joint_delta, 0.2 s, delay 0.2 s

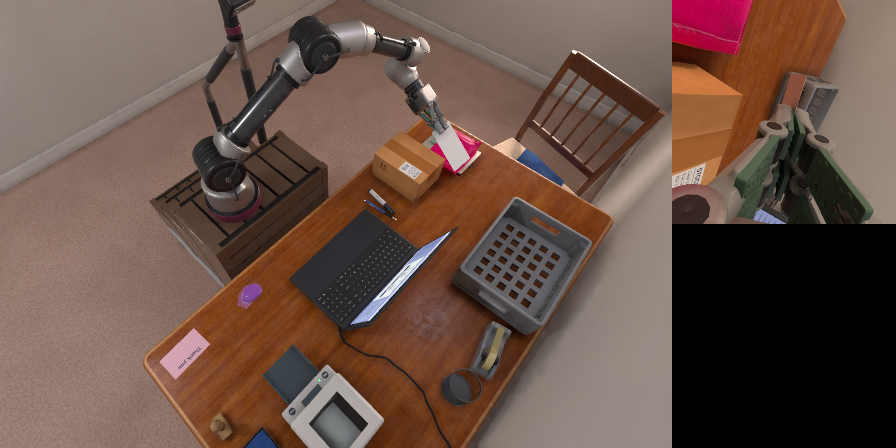R joints -74 46 71 115 -63 11, 620 560 221, 84 0 -55, 55 10 83, 0. Camera 998 -352 1118, -36 37 -86, 72 69 0

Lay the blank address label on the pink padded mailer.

R444654312415439561500
